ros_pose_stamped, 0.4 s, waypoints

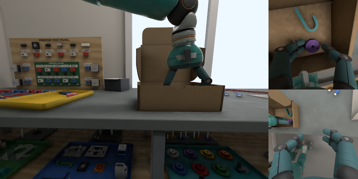R 419 -353 992, 33 19 -92, 6 -98 -18, 53, tips 0 -36 146, 12 35 147, -12 34 146. L 486 -141 831, 8 -15 -99, -20 -97 13, 46, tips 0 32 145, 12 -30 146, -12 -32 146. Base. Head 2 8. Camera 180 3 897, 99 3 -14, 3 -100 0
right_pose: {position: {x: 0.4192, y: -0.3535, z: 0.9922}, orientation: {x: -0.980, y: -0.014, z: -0.171, w: 0.097}}
right_gripper: {position: 0.0527}
right_thumb: {thumb_x: 0.0000, thumb_y: -0.0355, thumb_z: 0.1456}
right_index: {index_x: 0.0115, index_y: 0.0347, index_z: 0.1471}
right_middle: {middle_x: -0.0115, middle_y: 0.0339, middle_z: 0.1465}
left_pose: {position: {x: 0.4863, y: -0.1407, z: 0.8307}, orientation: {x: 0.992, y: -0.099, z: 0.045, w: 0.070}}
left_gripper: {position: 0.0457}
left_thumb: {thumb_x: 0.0000, thumb_y: 0.0315, thumb_z: 0.1449}
left_index: {index_x: 0.0115, index_y: -0.0302, index_z: 0.1462}
left_middle: {middle_x: -0.0115, middle_y: -0.0324, middle_z: 0.1463}
base: {forward: 0.0000, left: 0.0000, turn_left: 0.000}
head: {pan: 0.035, tilt: 0.140}

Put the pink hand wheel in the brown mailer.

right_pose: {position: {x: 0.4195, y: -0.3534, z: 0.9921}, orientation: {x: -0.980, y: -0.014, z: -0.171, w: 0.097}}
right_gripper: {position: 0.0541}
right_thumb: {thumb_x: 0.0000, thumb_y: -0.0348, thumb_z: 0.1457}
right_index: {index_x: 0.0115, index_y: 0.0348, index_z: 0.1471}
right_middle: {middle_x: -0.0115, middle_y: 0.0340, middle_z: 0.1464}
left_pose: {position: {x: 0.4862, y: -0.1407, z: 0.8501}, orientation: {x: 0.992, y: -0.099, z: 0.045, w: 0.070}}
left_gripper: {position: 0.0469}
left_thumb: {thumb_x: 0.0000, thumb_y: 0.0332, thumb_z: 0.1449}
left_index: {index_x: 0.0115, index_y: -0.0314, index_z: 0.1461}
left_middle: {middle_x: -0.0115, middle_y: -0.0328, middle_z: 0.1464}
base: {forward: -0.0004, left: -0.0004, turn_left: 0.000}
head: {pan: 0.034, tilt: 0.139}
